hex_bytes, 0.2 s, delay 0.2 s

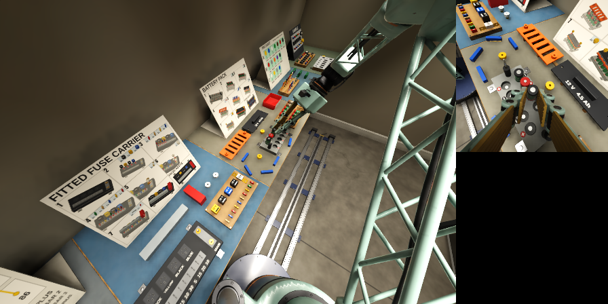R 275 588 606, -55 82 -16, -27 0 96, 24. Base. Camera 1513, 0 80 60, 100 0 0

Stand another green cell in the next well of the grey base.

7D57FF8367F97F07FAEA5800800800
